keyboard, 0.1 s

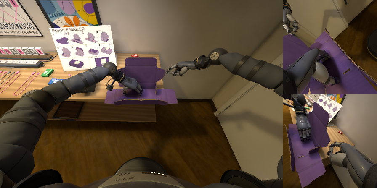R 205 438 462, -25 96 -11, -63 -8 77, 0, tips 33 78 94, 29 110 121, 6 40 64, -10 37 59, -22 37 54. L -58 546 427, 1 100 6, -100 0 8, 76, tips 18 0 124, 20 -92 125, 4 -91 125, -12 -93 122, -28 -94 107. Base. Head 0 52. Camera 1362, 0 79 62, 100 0 0

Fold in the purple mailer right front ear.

R> d9 f4 s12 k1 q3 L> x3
